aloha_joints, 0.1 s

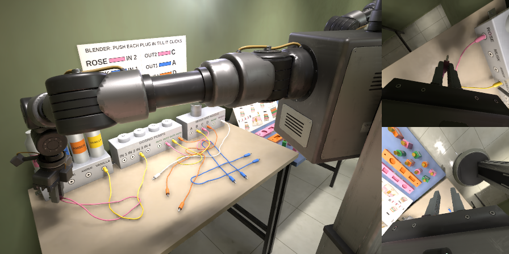R joints 115 25 -106 138 -70 12 -70, 373 -170 249, 0 0 -100, -100 -2 0, 26. L joints 87 105 -106 74 -64 -2 135, 183 828 107, 5 19 -98, 97 -25 0, 12. Torso joints 797. Camera -394 518 590, 88 -16 -45, -19 -98 -2
[1.518, 1.839, -1.856, 1.295, -1.115, -0.033, 2.360, 0.11, 2.009, 0.441, -1.853, 2.401, -1.220, 0.205, -1.226, 0.24, 0.797]

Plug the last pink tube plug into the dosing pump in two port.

[1.510, 1.831, -1.777, 1.499, -1.174, -0.105, 2.377, 0.00, 2.010, 0.441, -1.853, 2.403, -1.220, 0.204, -1.224, 0.24, 0.797]
